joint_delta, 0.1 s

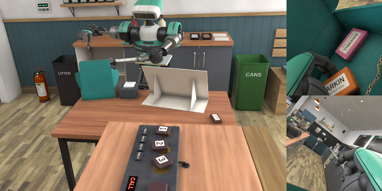R joints 83 95 -58 128 53 -33 49, 532 -304 386, 68 12 -72, 71 12 70, 55, tips 15 -1 124, 15 94 125, 6 43 74, -10 40 66, -21 39 60. L joints 78 -13 -92 66 35 -74 78, 495 -219 30, 0 0 -100, -99 16 0, 44, tips 15 -16 124, 24 -75 125, 6 -75 125, -10 -42 56, -22 -42 51. Torso joints 240. Base. Camera 2052 675 814, -84 -32 -43, -33 94 -5

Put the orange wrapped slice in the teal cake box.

R500500500500500500500499t500500500i500499500m500500499r499500500l500501500 L490497493489492511503485t501487498i499506499m500507498r500500500l501500500 B500500500
